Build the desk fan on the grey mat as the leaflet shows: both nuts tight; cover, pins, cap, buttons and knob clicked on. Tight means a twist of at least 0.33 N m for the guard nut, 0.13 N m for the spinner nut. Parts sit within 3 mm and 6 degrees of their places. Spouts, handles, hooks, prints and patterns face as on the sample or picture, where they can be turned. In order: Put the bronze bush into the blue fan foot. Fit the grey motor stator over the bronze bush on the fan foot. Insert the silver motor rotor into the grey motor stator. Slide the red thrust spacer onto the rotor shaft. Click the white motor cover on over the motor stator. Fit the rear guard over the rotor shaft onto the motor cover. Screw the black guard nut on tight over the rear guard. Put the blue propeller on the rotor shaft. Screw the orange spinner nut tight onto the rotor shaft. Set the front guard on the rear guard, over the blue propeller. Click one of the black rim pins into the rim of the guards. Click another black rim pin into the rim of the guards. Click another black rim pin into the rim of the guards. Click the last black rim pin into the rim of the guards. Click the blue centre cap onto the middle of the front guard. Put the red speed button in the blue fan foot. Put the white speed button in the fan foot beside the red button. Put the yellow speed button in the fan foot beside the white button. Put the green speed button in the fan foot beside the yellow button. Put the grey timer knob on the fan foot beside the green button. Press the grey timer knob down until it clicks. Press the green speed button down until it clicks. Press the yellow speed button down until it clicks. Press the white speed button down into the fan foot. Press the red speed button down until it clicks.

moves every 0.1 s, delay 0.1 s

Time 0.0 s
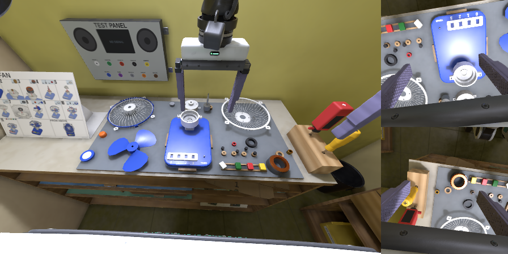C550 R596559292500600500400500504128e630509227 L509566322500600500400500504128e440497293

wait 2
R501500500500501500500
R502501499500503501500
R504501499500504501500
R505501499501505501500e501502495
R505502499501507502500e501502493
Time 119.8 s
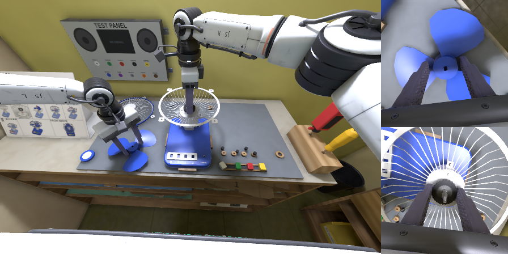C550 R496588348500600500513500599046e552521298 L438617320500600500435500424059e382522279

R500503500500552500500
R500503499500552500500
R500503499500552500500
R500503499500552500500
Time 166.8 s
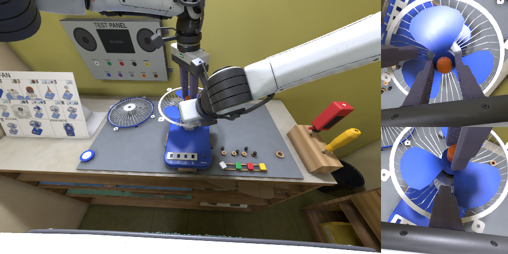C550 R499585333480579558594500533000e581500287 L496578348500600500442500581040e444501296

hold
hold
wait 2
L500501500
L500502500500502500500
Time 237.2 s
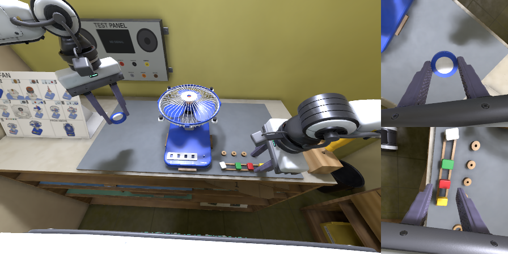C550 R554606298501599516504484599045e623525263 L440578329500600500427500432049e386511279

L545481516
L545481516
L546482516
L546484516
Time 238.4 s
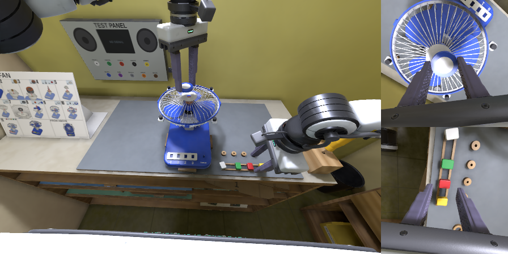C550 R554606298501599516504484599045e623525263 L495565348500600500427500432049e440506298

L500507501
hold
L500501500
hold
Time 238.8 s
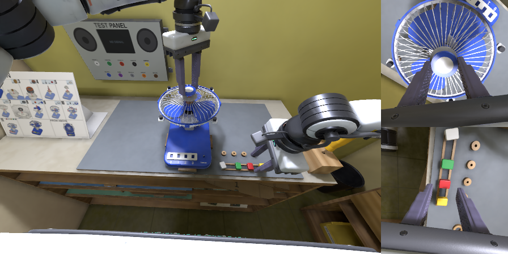C550 R554606298501599516504484599045e623525263 L496567348500600500427500432049e439507299

hold
R500504501 L500503500
R500509501 L501507501
R500516502 L501509501
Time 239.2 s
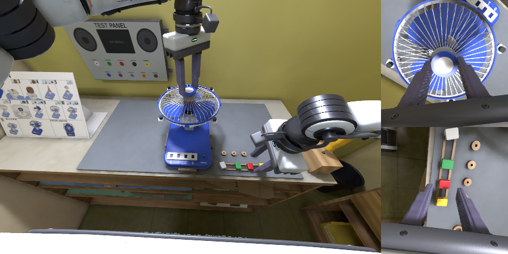C550 R554608298501599515504485599045e623526264 L496569349500600500427500432049e439508299

R500520504500499500500 L500509501
R500519503 L500507500
R500516502 L500505500
R500511502
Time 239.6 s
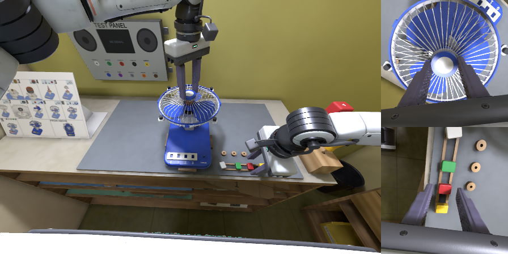C550 R554616300501599515503485599045e622530266 L496572349500600500427500432049e439509300

R500507501
R500503501
hold
hold
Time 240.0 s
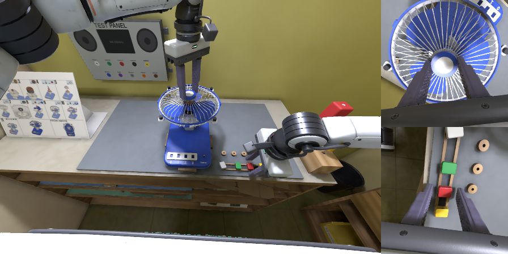C550 R554618300501599515503485599045e622531266 L496572349500600500427500432049e439509300

L500506500
L500510500
L500515500
L500521500
L499523500
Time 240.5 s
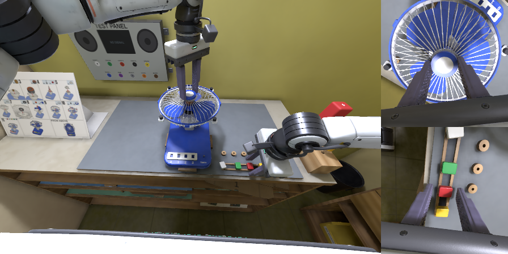C550 R554618300501599516503484599045e622531267 L496572349501600502427502432049e438510300

L500525500
L500525500
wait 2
L500521500
L500517500
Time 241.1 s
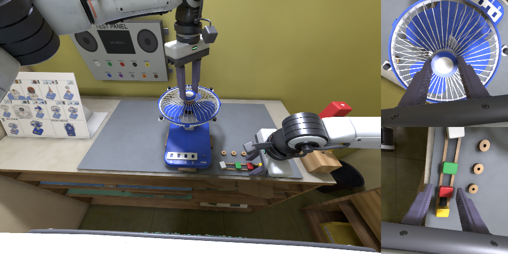C550 R554618300501599516504484599045e622531267 L496572349500600502427501432049e439510301

L500512500500500500500
L500507500
L500504500
L500502500
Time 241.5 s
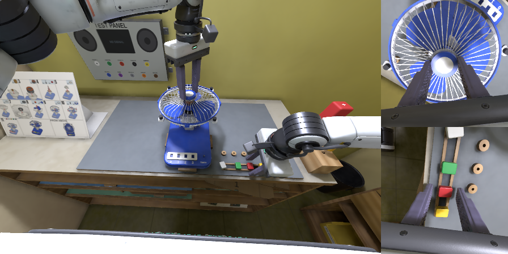C550 R554618300501599515503485599045e622531266 L496572349500600502427501432049e438509300

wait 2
R500500500500500500460 L500502500500500500510
R500501500500500500460 L500502500500500500509
R500501500500500500460
hold
R500500500500500500467
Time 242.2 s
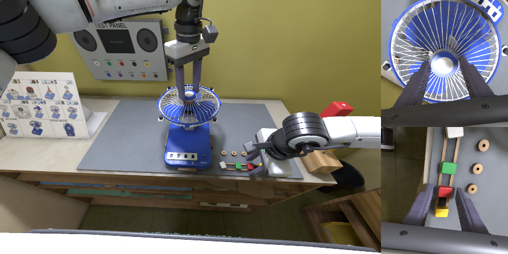C550 R554618300501599515503484599025e622531266 L496572348500600502427501432059e438509300

hold
R500498501 L500497501
R500492501 L500491500
R495482501 L496483499
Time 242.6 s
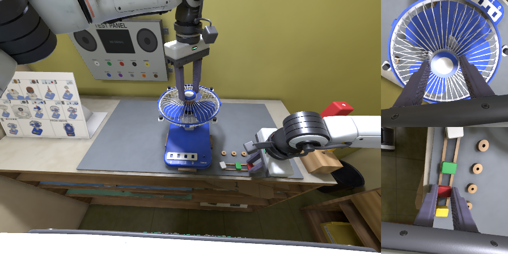C550 R554617300501599515504485599024e622530266 L496571349500600502427501432058e438509299

R485473502 L489476498
R472472503500500500500e480481522 L476477497500498500500
R460478505e469480533 L462487495499495500500e466488492
R452484506e460485538 L453496495499493500500
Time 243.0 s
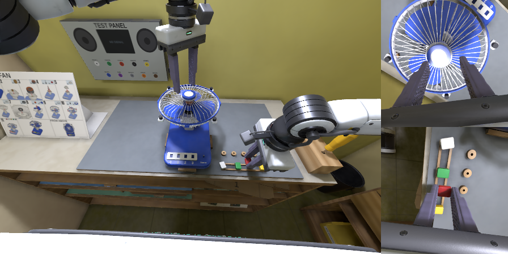C550 R545606301501599516504484599024e613523275 L488562348500600502429501430058e429504297

R449488506e456488536 L451501495500492500500
R449490506e454491532 L452503494499491500500
R449491506e454492527 L452504494499491500500
R449494506e453494523 L452507494499491500500
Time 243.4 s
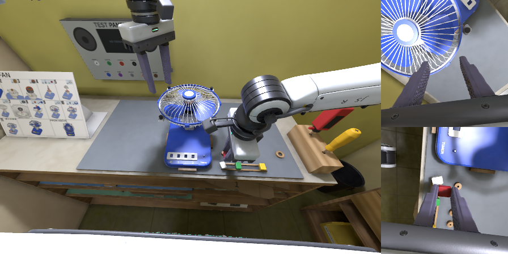C550 R523600304502599515504485599024e593518289 L467562345500600501438501421058e410503291

R449495506e452496519 L452508494499491501500
R449497506 L453508494500491501500
R449499507 L453509494500492500500
R451502506 L453511495499491500500
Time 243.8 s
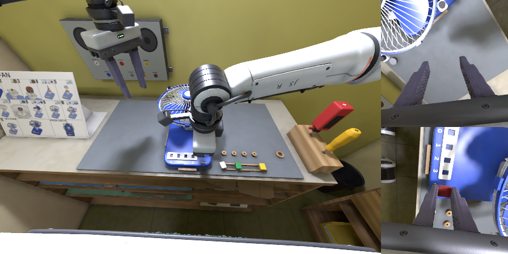C550 R500598306502599515504485599024e570517297 L446566342500600501450501414058e394506284

R454505506 L453512495499491500500
R462508505 L454514495499491501500e474509481
R473513504 L455515494499491501500e477509481
R485514503 L458516495500492500500e479511482
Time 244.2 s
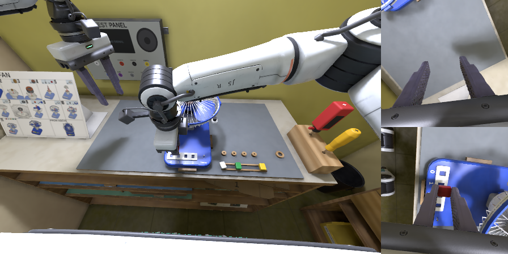C550 R482601308502599515504485599024e553521298 L425572340500600500462500407058e383511276

R494512501 L462517496500494500500
R499508500 L469516497500496501500
L477516497500497501500
L485514498
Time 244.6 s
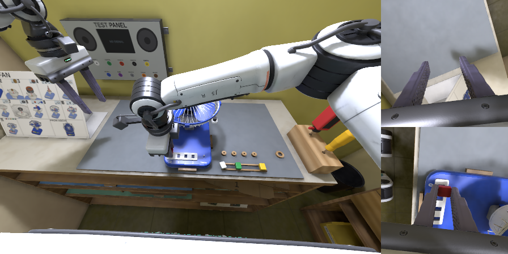C550 R479606309501599516504484599024e552523299 L409579338500600500470500405058e376516270

L493511499
L498506500500500500500
hold
L500501500
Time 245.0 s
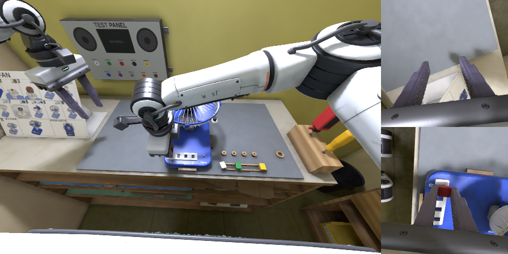C550 R479606308501599516504484599024e552523299 L406583337500600500471500404058e375518269

hold
L500500500
R501502500
R501506499
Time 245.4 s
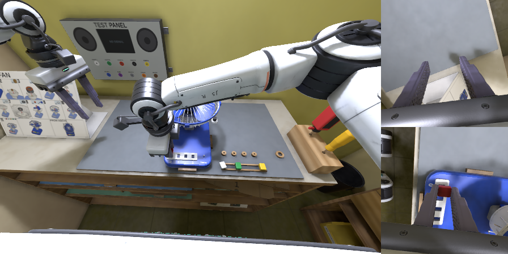C550 R479606309501599516504484599024e552523299 L406583337500600500471500404058e375518269

R501509498
R500510499
R500509500
R500507500
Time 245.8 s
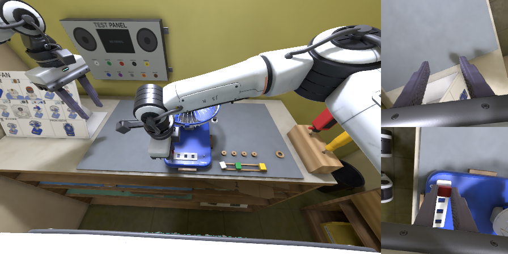C550 R479610308501599516504484599024e551525299 L406583337500600500471500404058e375518269

R500504500
hold
hold
R501503500500500500521 L500501500500500500491
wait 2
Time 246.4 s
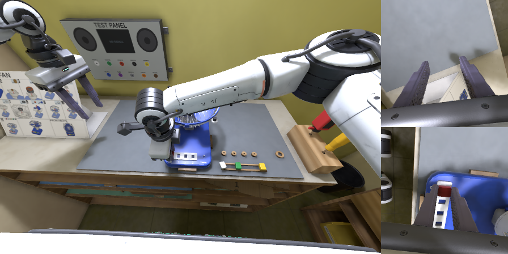C550 R479610308501599516504484599024e552525299 L406583337500600500471500404058e375518269

L500500501
hold
hold
R499496499 L502497501
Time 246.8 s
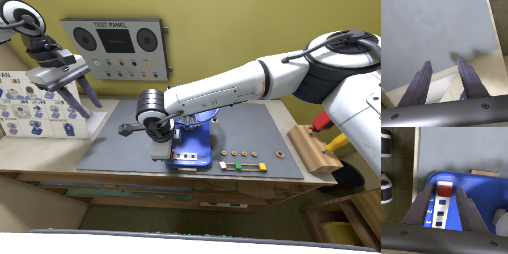C550 R479611308501599516504484599045e552525299 L406583338500600500471500404049e375518269

R499491499 L505493504
R506484497500498500500 L512492510499497498500
R519478494500496500500 L523496518498492495500
R532478492500492500500 L530501523498488493500
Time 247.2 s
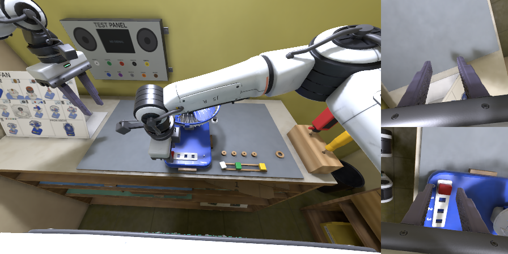C550 R481606307500599516502484599045e556521299 L410580341503600499474500403049e379516274

R541483492499487500500 L531505524499486491500
R546489491499484499500 L530507523500485490500
R548493491500483499500e553494487 L529508523500484490500e513503514
R549496491500483500500e555496482 L528509522500484490500
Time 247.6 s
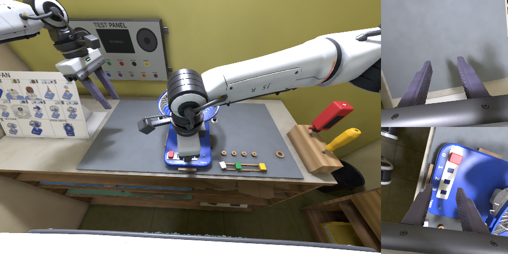C550 R500599303497599516482484597045e579518295 L424583351516599499496500400049e387518282

R550499492499483500500 L528510523501485490500
R547502492499484499500 L528511523502485490500
R543506493499486499500 L527511523503485491500
R535510495499490499500 L527511523503485491500
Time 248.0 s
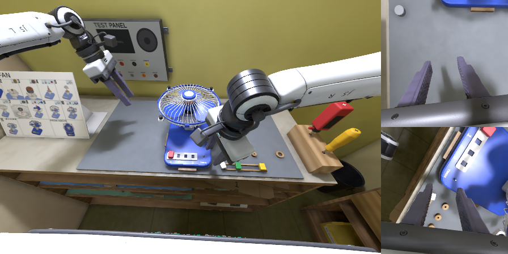C550 R521599300493599515458484589045e602520284 L436587361530595506520500402049e391522287

R523515498500495499500 L527511524503484490500
R511516501500498499500 L526513524504484490500
R503513501 L525513524505485491500
R500508501 L525513524505485491500
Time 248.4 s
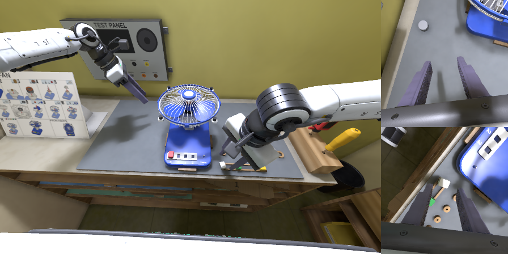C550 R529605299492599514451484586045e608525281 L448593372541589519543500410049e393526290

L524514524506485491500
L524516523506485492500
L524517523506486493500
L522518521505490495500e515508511
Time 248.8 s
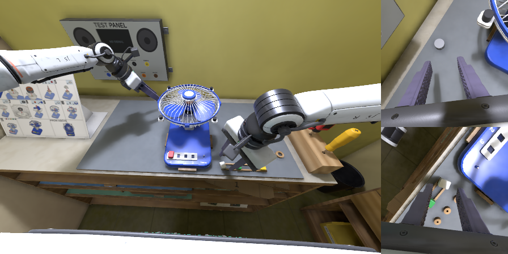C550 R529606299492599514451484586045e608525281 L459599383545582536562500422049e396531293

L517519516503495498500e516508510
L512516512501498499500e514508507
L507512507
L503506504
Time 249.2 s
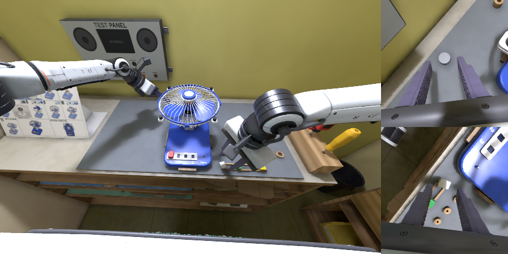C550 R529606299492599514451484586045e608525281 L466607389545579541568500426049e403535297

hold
hold
hold
R500499500500502500500
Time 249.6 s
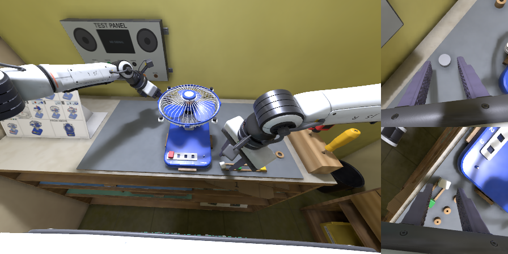C550 R529606299492599514451484586045e608525281 L466608390545579541568500426049e403535297

R499500500500505500500
R499503500500510500500
R499506500500514500500
R499509500500515500500e493501506
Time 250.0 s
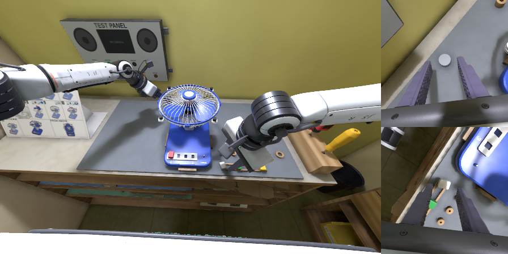C550 R529608299494599514464484592045e606526283 L466608390545579541568500426049e403535297

R499512501500514500500e493502506
R499517503500508500500
R499522504
R499519503
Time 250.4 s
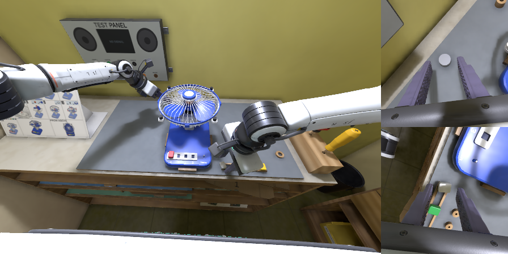C550 R528615300497599515476485596045e603528285 L466608390545579541568500426049e403535297

R500511501
R500505500
hold
hold
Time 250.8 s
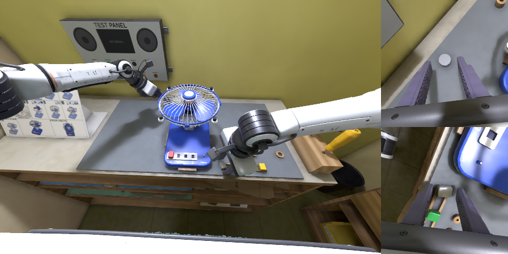C550 R528618301496599515476484596045e603530286 L466608390545579541568500426049e403535297

hold
R500500500500500500460
R500500500500500500460
R500500500500500500460
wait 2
R500500499500500500474
hold
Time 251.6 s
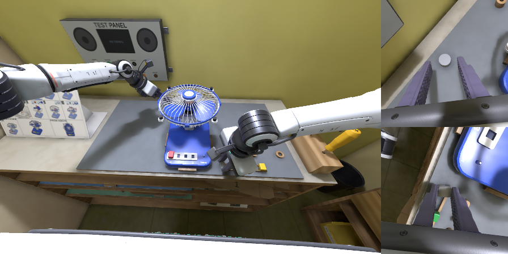C550 R528618301496599515476484596025e603530286 L466608390545579541568500426049e403535297

hold
R500500499500503500500
R500500499500508500500
R500499500499511500500
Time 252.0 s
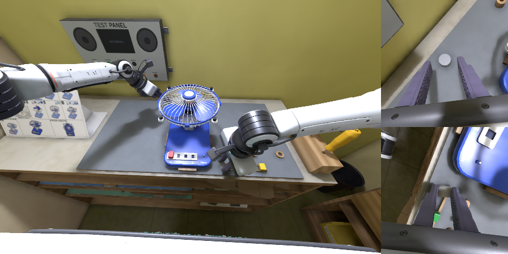C550 R528618301497599516480484597025e602530286 L466608390545579541568500426049e403535297

R500497500499512500500
R500494500500510500500
R500489500
R494481501
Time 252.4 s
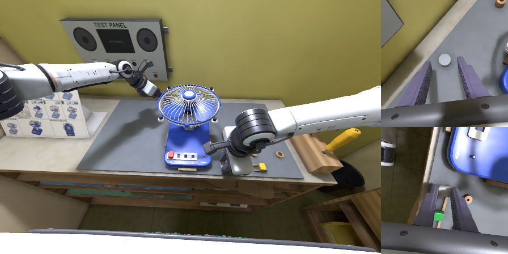C550 R528616301499599516495484599025e602530286 L466608390545579541568500426049e403535297

R484473503500501500500e488481506
R471472505500502500500
R459477507500502500500
R452484509500503500500
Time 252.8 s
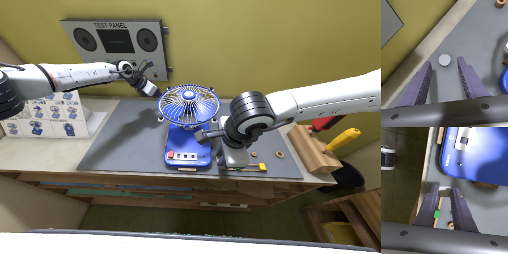C550 R519605302500599516497484599025e590523292 L466608390545579542568500426049e403535297

R450489509500503500500
R451493508500503501500
R453497508501503501500
R461503507501502501500
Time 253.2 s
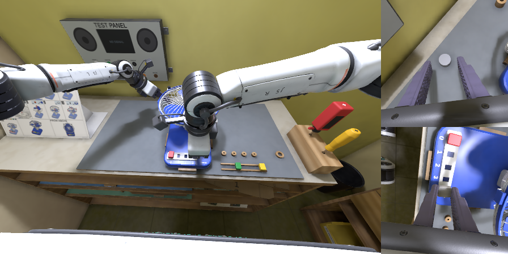C550 R497601306501599515502485599025e568522298 L466608390545579541568500426049e403535297

R471509506
R482512504
R493511501
R499508500500501500500
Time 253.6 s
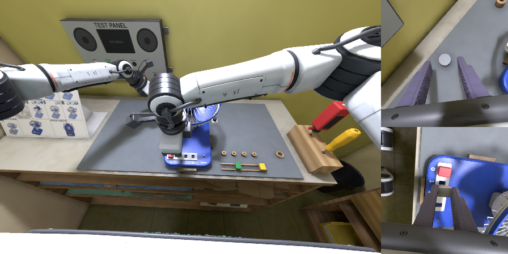C550 R486604308500599516503484599025e560525299 L466608390545579541568500426049e403535297

hold
R501501500500500500500
R501500500
hold
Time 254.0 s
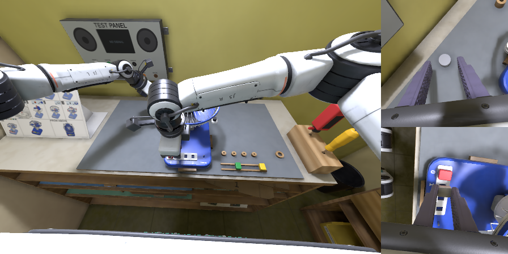C550 R486606308501599516504484599025e560525299 L466608390545579541568500426049e403535297

R500502500
R500505500
R500508500500499500500
R500510500
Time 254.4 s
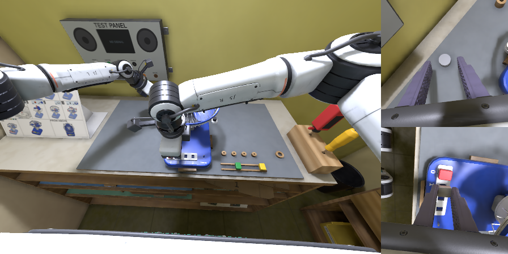C550 R486607308501599516504484599025e560527300 L466608390545579541568500426049e403535297

R500509500
R500507500e497500500
R500504500500500499500
hold
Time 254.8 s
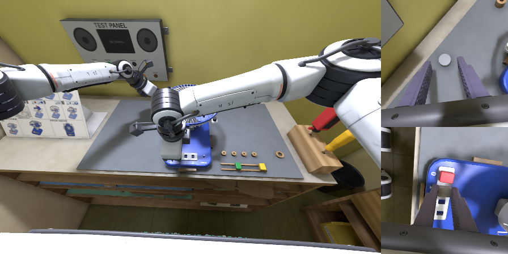C550 R486611308500599516503484599025e559527300 L466608390545579541568500426049e403535297

R501501499
hold
hold
R501501499500500500521
hold
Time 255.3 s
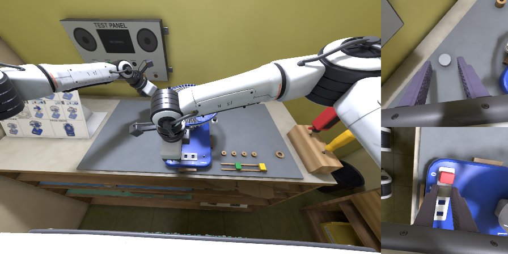C550 R486611308500599516503484599025e559527300 L466608390545579541568500426049e403535297

hold
R501501499500500499500
hold
hold
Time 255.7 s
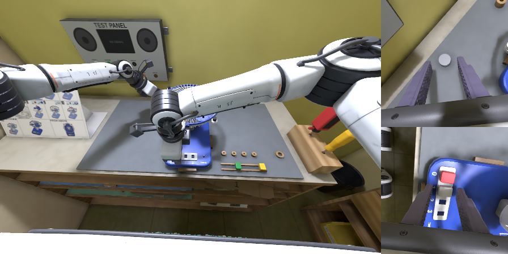C550 R486611308501599515503485599046e559527300 L466608390545579541568500426049e403535297

R499497500
R499491499
R505484497
R516478495
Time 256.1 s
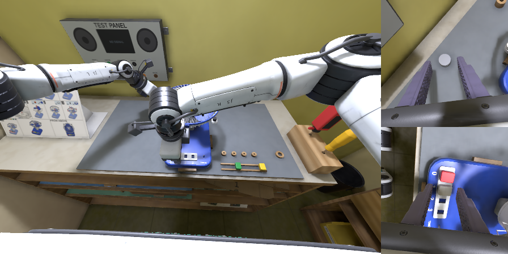C550 R487607307501599516503484599046e560525299 L466608390545579541568500426049e403535297

R528478494
R538482494
R545487493
R548491493499501500500
